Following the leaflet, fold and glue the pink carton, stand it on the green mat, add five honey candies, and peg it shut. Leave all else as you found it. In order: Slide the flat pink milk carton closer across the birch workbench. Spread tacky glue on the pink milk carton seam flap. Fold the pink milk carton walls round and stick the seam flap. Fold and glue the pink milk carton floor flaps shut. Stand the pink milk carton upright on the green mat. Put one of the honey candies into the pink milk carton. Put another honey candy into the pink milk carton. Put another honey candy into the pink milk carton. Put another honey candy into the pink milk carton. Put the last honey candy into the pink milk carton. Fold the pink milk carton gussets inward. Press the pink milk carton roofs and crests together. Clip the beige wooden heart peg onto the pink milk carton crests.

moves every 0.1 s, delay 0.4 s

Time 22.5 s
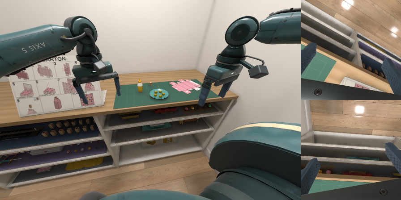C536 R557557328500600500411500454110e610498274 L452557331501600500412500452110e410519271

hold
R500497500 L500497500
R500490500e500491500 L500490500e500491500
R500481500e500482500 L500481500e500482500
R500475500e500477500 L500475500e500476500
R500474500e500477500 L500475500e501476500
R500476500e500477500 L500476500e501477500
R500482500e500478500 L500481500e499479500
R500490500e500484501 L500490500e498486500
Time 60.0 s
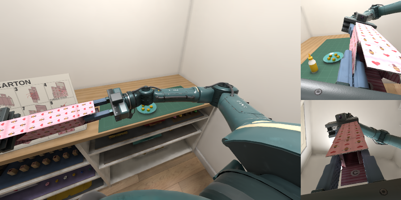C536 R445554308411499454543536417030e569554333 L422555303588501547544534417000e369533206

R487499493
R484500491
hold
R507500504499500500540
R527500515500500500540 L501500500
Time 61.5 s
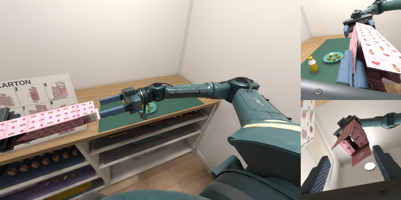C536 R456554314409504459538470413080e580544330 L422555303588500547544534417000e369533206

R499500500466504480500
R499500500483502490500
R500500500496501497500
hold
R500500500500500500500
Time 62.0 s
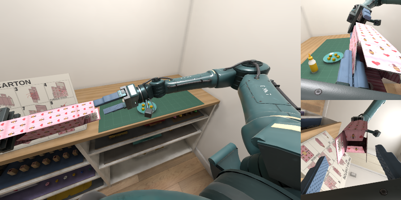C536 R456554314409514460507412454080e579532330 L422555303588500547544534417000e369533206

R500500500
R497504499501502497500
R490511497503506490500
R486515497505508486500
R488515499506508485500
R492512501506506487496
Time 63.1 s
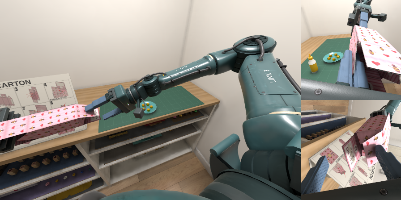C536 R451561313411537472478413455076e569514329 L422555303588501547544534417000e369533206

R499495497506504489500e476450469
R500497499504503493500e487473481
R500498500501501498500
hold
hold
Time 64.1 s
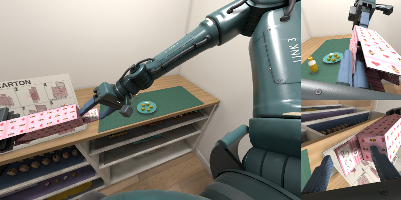C536 R448560312419557484457425450063e556491317 L422555303589500546544534417000e369533206

R496494496500499501490
R497495497500499501490
hold
hold
R498499498499499503500
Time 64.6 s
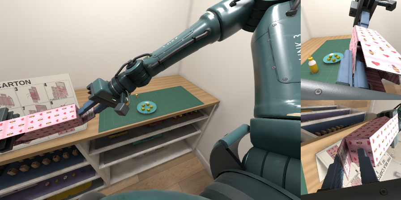C536 R445556309418555483460423450023e555488316 L421555303589499546544533417000e369533206

R498498497495496510500
R499496498491493517505
R500495500491493518500
R500494499493494516506
R500495498494495513500
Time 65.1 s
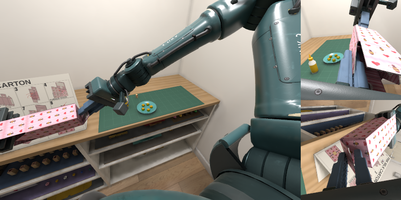C536 R445555308417553481462422450013e557492319 L422555303589499546544533417000e369533206

R500495499495496512505
R501495499496497510500
R501496499496498507506
R500496499497498506500
R500496499498498504506
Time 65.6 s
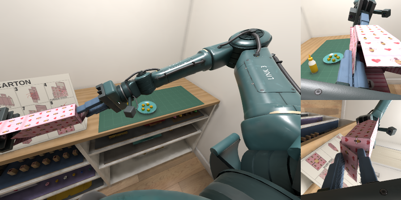C536 R445553307410528467487410458024e566514330 L422555303589500546544533417000e369533206

R498497498500500500500
R496498497502502495500
R496500497503502493500
R497501499503502494500
R498501500502502496500
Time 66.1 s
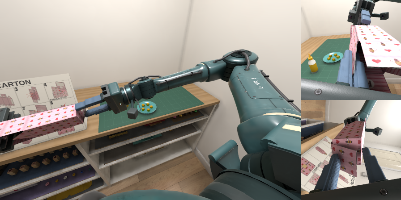C536 R445551307409515462501407463040e568526332 L422555303588500547544533417000e369533206

hold
hold
hold
R500502499
R499504498
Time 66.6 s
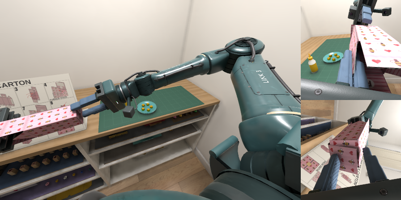C536 R444551306409524466491409459040e565517331 L422555303588500547544534417000e369533206

R498503498
R497501498
hold
hold
hold
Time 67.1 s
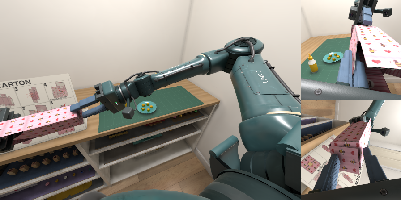C536 R443552306409524466491409459040e565517331 L422555303588501547544534417000e369533206

R508501504
R517501508
R525500513
R526500514
R518500509
hold
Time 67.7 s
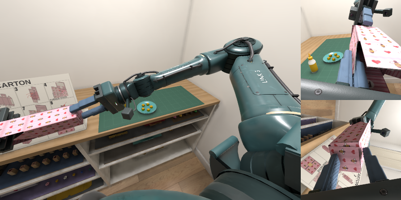C536 R444552306409525466491409459040e566517331 L422555303589501546544534416000e369533206

hold
hold
R495505499502501495500
R491511497505502490500
R487512495507503487500
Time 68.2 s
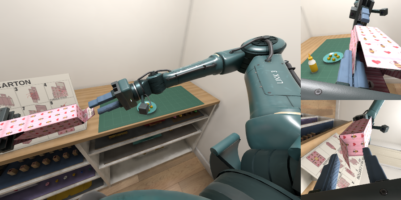C536 R454552310409524466491409459040e575516327 L422555303588501547544534417000e369533206

R487510496507505486500
R490506497506506486500
R493503498506505488496
R495499498504503492500
R496497497501501497488
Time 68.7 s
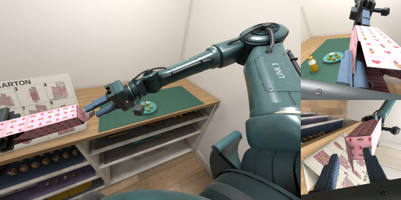C536 R450555309412536470480413455040e568507326 L422555303588500547544534417000e369533206

R497495496500500500500
R497496497500500500488
hold
R499499499499499502500
R499498498495496510500
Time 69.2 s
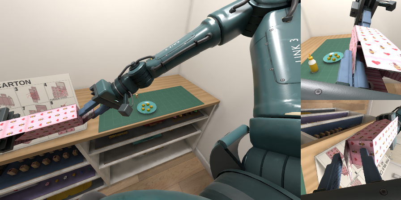C536 R447556308418553479462422450027e557491318 L422555303588500547544534417000e369533206

R500497498492493517504
R501497500492493517500
R500496500493495514505
R500496498494496512500
R501496499494496511505
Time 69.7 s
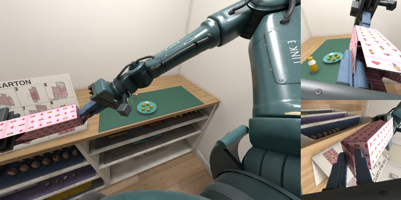C536 R446555307416548476467419451014e559495321 L422555303589500546544534417000e369533206

R501496499496496509500
R500496499497497507507
R500496498497498506500
R500496499498499504507
R498497498501501498500
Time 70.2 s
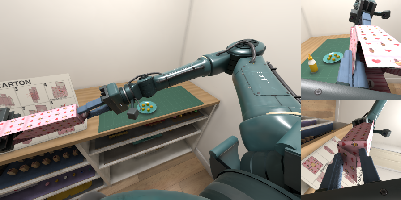C536 R446553306410522463494408461028e568520331 L422555303589500547544533417000e369533206

R496498497504503492500
R495500496506504488500
R496501498506504488500
R498502500504503492500
R500502501501502497494
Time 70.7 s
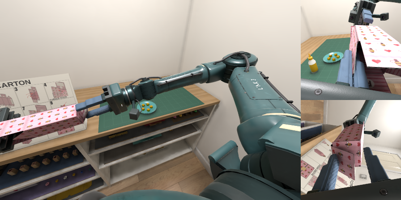C536 R446551306409515460501407463042e568526332 L422555303588501547544534417000e369533206

R500502501
R500502501
hold
hold
hold
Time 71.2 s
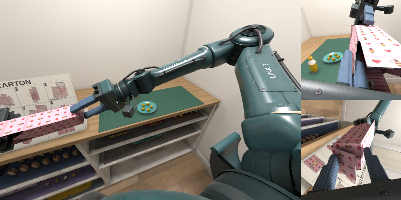C536 R444552305411531467485411457042e564510329 L422555303588500547544534417000e369533206

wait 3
R500501499500500500496
hold
R499501499
R498500499 L500500500
R497500499
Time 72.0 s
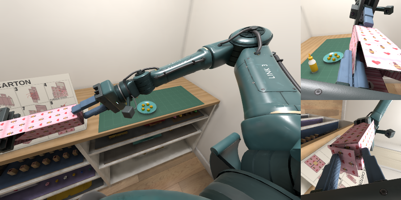C536 R444552305411531467485411457036e564511329 L422555303588501547544534417000e369533206

R497500499
R497500499
R498500499
hold
hold
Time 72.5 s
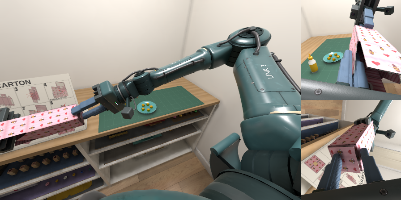C536 R444552305411531467485411457032e564511329 L422555303588501547544534417000e369533206

R508499503500499500507
R517499508
R525499513
R527501514
R519501510
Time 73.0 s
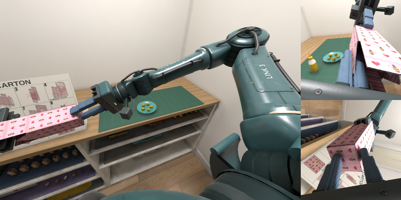C536 R443552305411531467485411457032e563511329 L422555303589501547544534417000e369533206

hold
hold
hold
hold
B503496502
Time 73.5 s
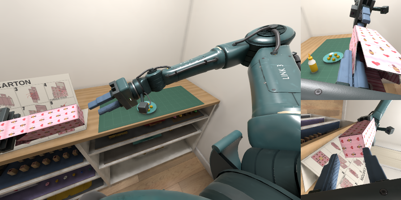C536 R454552310411531467485411457039e573510326 L422555303588501547544534417000e369533206

B508490506
B514482510
B520476513
B524471516
B527468518
R500500500 B529466519
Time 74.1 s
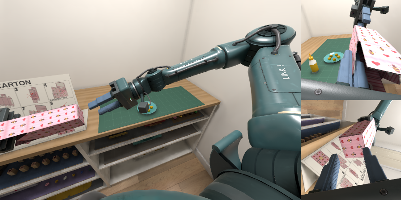C536 R454552310411531467485411457039e573510326 L422555303588500547544534417000e369533206

B529466518
B528467518
B525470516
B520475514
B515482510
